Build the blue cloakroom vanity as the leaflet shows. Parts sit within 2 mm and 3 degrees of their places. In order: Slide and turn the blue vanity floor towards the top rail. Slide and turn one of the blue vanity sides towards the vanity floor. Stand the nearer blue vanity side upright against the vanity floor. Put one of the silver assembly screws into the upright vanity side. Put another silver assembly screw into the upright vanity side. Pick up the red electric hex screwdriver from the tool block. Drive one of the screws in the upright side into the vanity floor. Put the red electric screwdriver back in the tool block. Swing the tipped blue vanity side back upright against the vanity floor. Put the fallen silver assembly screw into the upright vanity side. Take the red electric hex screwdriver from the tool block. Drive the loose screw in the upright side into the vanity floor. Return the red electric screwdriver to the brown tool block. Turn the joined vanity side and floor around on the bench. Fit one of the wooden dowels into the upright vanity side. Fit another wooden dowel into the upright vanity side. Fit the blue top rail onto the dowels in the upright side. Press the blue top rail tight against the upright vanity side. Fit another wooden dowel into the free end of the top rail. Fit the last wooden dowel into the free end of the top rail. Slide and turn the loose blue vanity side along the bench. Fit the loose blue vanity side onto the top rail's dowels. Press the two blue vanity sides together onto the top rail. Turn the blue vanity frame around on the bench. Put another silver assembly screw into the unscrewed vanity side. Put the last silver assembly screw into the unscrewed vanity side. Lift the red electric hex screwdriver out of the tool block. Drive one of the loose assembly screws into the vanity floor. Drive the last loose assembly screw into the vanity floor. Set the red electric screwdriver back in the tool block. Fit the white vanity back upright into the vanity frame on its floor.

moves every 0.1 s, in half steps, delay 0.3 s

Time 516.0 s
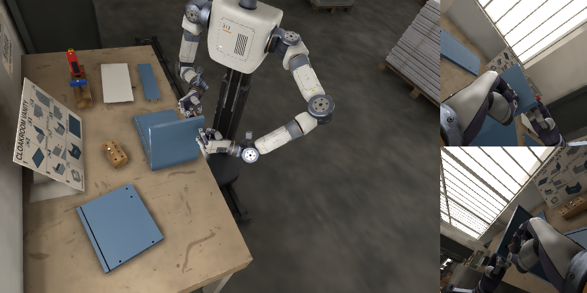C550 R507691448543500410410500457000t517536606i519554608m507545563r490543556l478542551e490725575 L514697436434494575575499566000t521456580i517452624m506456575r490460566l477461560e627657441

hold
hold
R501498494 L495500503
R501498490 L493498507
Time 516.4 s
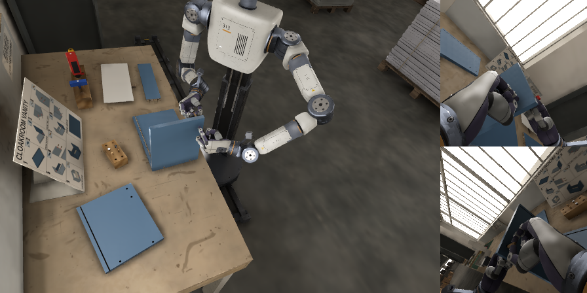C550 R508692447543500410410500457000t517536606i519554608m507545563r490543556l478542551e490725574 L514697436434494575575499566000t521456580i517452624m506456575r490460566l477461560e627657441

R501500490 L493498507500498500500
R500500493
R501500494 L498500501
R501500494 L499500503
R502500496
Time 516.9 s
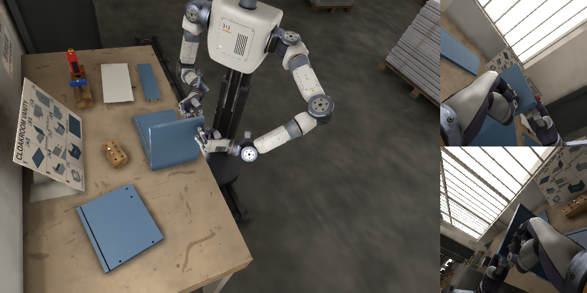C550 R508692446543500410410500457000t517536606i519554608m507545563r490543556l478542551e491725573 L513697437434494575575499566000t521456580i517452624m506456575r490460566l477461560e627658441

R502498496 L499500503i500501500
hold
R501498497t502514492i503485488
Rt503517490i504482486l501499500 Li500499500
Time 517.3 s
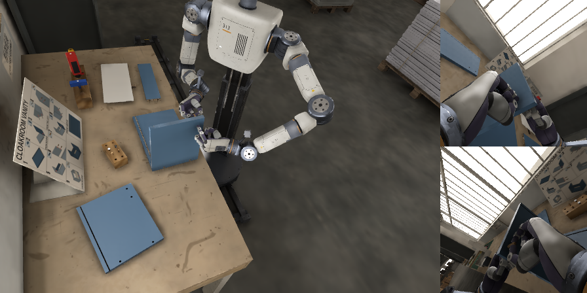C550 R508691445543500410410500457000t517536606i519554608m507545563r490543556l478542551e491725572 L513697437434494574575499567000t521456580i517452625m506456575r490460566l477461560e627658441

R498500497t503520487i504480483 Li500499500
R499502498t504523485i506478481
Rt504525482i506476478
R502500499t504523485i505478481 Li500499500
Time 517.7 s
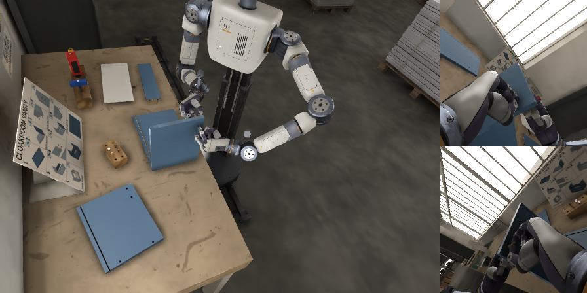C550 R508691445543500410410500457000t517536606i519554608m507545563r490543556l478542551e491725572 L513697437433494574575499567000t521456580i517453624m506456575r490460566l477461560e627658441

R503502501t504525482i506476478
R503500501t505528479i507474475
R506498501t505526481i507475477
Rt504524483i506477479
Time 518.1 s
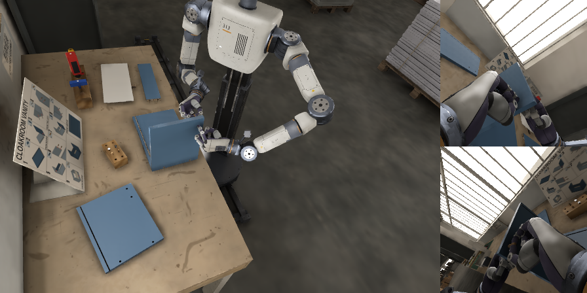C550 R508692445542500409409500458000t517536606i519554608m507545563r490543556l478542551e491725572 L513697437433494574575499567000t521456580i518454624m506456575r490460566l477461560e627658441

R503496501t504520487i505479483m500500499r499501499l500501499
R502496499t504521486i506479482
R501496497t504524483i506477479
Rt505526480i507475476l500500501
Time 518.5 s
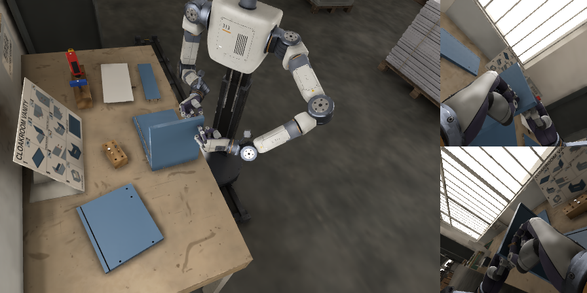C550 R508692445542500409409500458000t517536606i519554608m507545562r490543556l478542551e492725572 L513697437434494574575499567000t521456580i518455624m506456575r490460566l477461560e627658441

R501498497t505527479i507474475m500500501r500499500 L499500503i499497501
L498500504
R501498497 Li499496501
Li499495501
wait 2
R502498496 L498500504i499494502
R503498493 L497500507
R505498492
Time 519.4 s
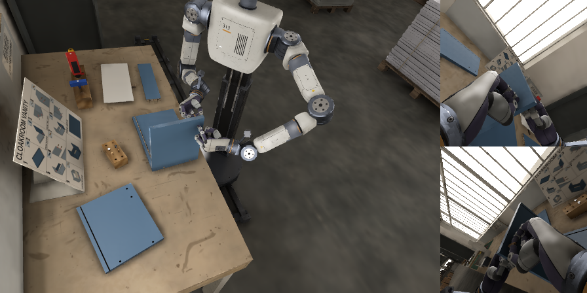C550 R508692444542500409409500458000t517537606i519554608m507545563r490543556l477542551e492725572 L513697437433494574575499567000t521456580i518454624m506456575r490460566l477461560e627658441

R506498491 L496500509i499495501
R506498491 L495500510
R508498490 L493500511
R510498489 L494500513i499494501
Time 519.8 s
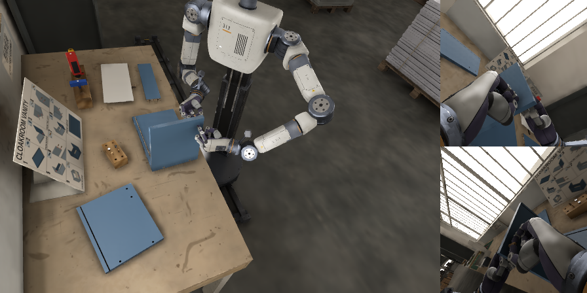C550 R508692444542500409409500458000t517537606i519554608m507545563r490543556l477542551e492725571 L513696437433494574574499567000t521456580i517452625m506456575r490460566l477461560e627658442

R510498489 L494500516i499495501
R510498489 L492500517
R511498488 L492500517
R510498486e495500482 L491500520
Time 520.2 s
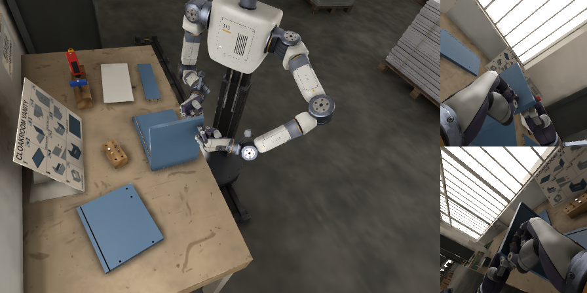C550 R509692443542500409409500458000t517537605i519555607m507545563r490543556l477542551e493725570 L513696437433494574574499567000t521456580i517451625m506456575r490460566l477461560e628658442

R510498486e494500483
Rt505526480i507473478e496500483
R510498489 Li499495501
Li499495501
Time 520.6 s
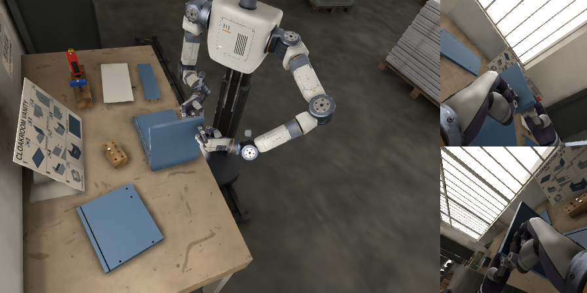C550 R509692443542500409409500458000t517538605i519556607m507545563r490543556l477542551e492725570 L513696437432494573574499568000t521456580i517451625m506456575r490460566l477461560e628658442

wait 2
R508498490 L492502517i499494501
R507498493 L493502511
R506500494 L494502506
R504500495500500500500t504521486i505478485 L498502501i498494501
R502500496t501508496i502491496 L501502497
R501500497t500499500i500501500 L501502494499502498500i498493501
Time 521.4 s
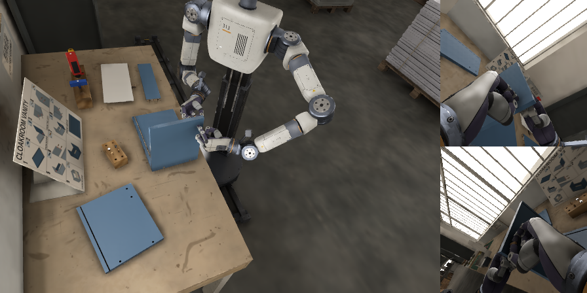C550 R509692443542499409409500458000t517538605i519556607m507545563r490543556l477542551e492725569 L513696437433493574574499567000t521456580i517451625m506456575r490460566l477461560e628658442

Rt500497500i499503500 L502500492
R502500499t500494501i499506500 L502500492i499495501
Rt500491502i498509500m500499505r500498504l501498503 Li500502500
Rt500494501i499507500m500498507r500499503l501497504 L501500497i501503499
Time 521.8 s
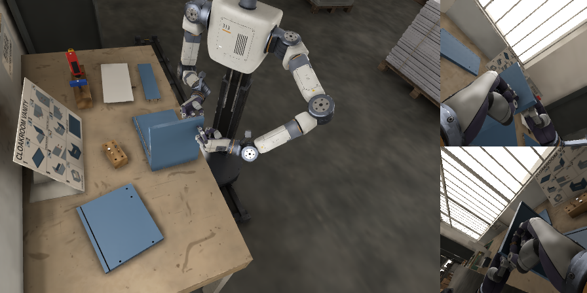C550 R509692442542499409409500458000t517536605i519557607m507545563r490543556l477542551e493725569 L514697437434494575575499566000t521456580i517448626m506456575r490460566l477461560e627657441

Rm500498508r500498506l501499503 L502500499
R498500504m500500506l501498503 Li500502500
R490500518l501498503 Li500502500
R485500536m499500502r500500502l501499503 Li500501500
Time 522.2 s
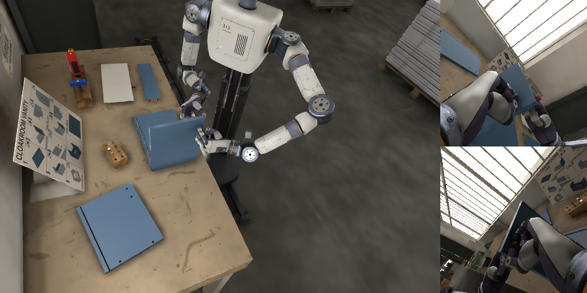C550 R510692442542499409409500458011t517528606i517565608m507543570r490541560l478540554e493725569 L514697436434494575575499566000t521456580i517451625m506456575r490460566l477461560e627657441

R484500553r500500502
R490500566m500500501r500500502
R498500579r500500502l500500501e499488584 L500500500
R506500584r500500502l500500501e505484589
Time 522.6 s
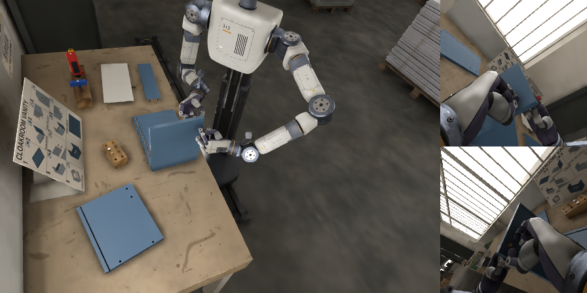C550 R507692448542500409409500458011t517528606i517565608m506543573r490540564l479539558e491725576 L514697436434494575575499566000t521456580i517452625m506456575r490460566l477461560e627657441

R506500558l500500501e505486563
R502500522
hold
hold
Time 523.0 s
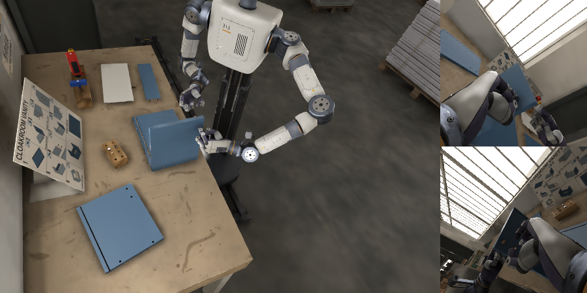C550 R508692463542500409409500458011t517528606i517566608m506543574r490540566l478539559e491722592 L514697436434494575575499566000t521456580i517453624m506456575r490460566l477461560e627657441

hold
hold
hold
L501498502
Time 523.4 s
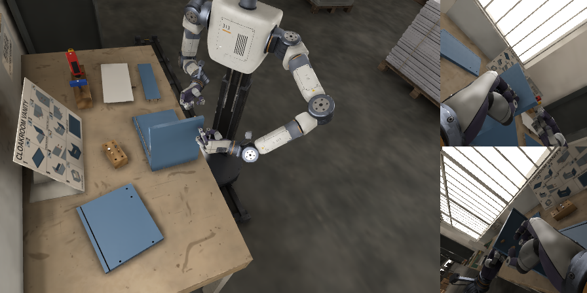C550 R507692463542500409409500458011t517528606i517566608m506543574r490540566l478539559e491722592 L514697436434494575575499566000t521456580i517453624m506456575r490460566l477461560e627657441

R500500500
hold
hold
hold
Rt501498504i499504506m500500504r500500501
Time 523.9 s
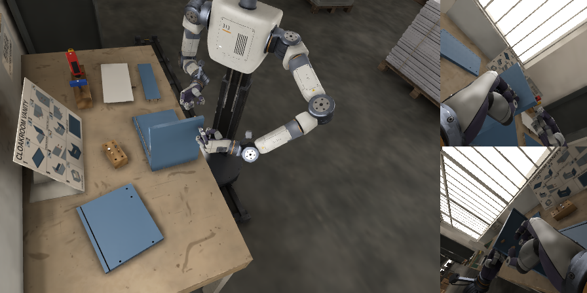C550 R508692464542500409409500458011t517528606i517566608m506543574r490540566l478539559e491722592 L514697436434494575575499566000t521456580i517453624m506456575r490460566l477461560e627657441

Rt501487514i499516515m499505523r500498512l501499504
Rt501473518i500530517m498528544r499509538l501501526
Rt499466511i503533508m496552543r495545553l497524546
Rt498473503i505521501m497551525r498562540l492559539
Rt497486498i504509498m501535506r499550515l492562515
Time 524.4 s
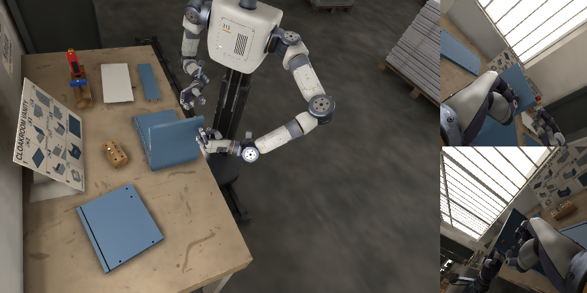C550 R508692464542500409409500458037t518515621i516584624m505549600r490538583l480536568e491722592 L514697436434494575575499566000t521456580i517453624m506456575r490460566l477461560e627657441

Rt498495499m501517500r501526500l496536497
Rr500512498l500513494
Rr500506499l501506497
L503502501501500502500
